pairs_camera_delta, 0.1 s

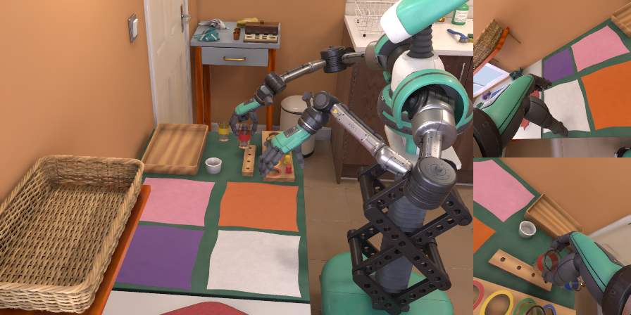R 28 -95 1863, -1 85 52, -100 -6 7, 41, tips 15 17 124, 24 73 125, 6 73 125, -10 42 56, -22 42 51. L 128 27 1402, -1 86 51, 98 -9 18, 96, tips 15 12 123, 21 -106 124, 4 -106 125, -13 -107 122, -28 -104 102. Base. Camera 1782, 1 -86 -52

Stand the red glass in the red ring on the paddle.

R: position x=+21 y=+13 z=-21 rotation rx=-0.1 ry=+0.0 rz=-0.3 grip=-15 thumb thumb_x=+1 thumb_y=+17 thumb_z=-3 index index_x=-1 index_y=-8 index_z=-2 middle middle_x=+0 middle_y=-8 middle_z=-2 ring ring_x=+0 ring_y=+0 ring_z=+0 little little_x=+0 little_y=+0 little_z=+0 | L: position x=+0 y=+0 z=+0 | base forward=+0 left=+0 turn_left=+0.0
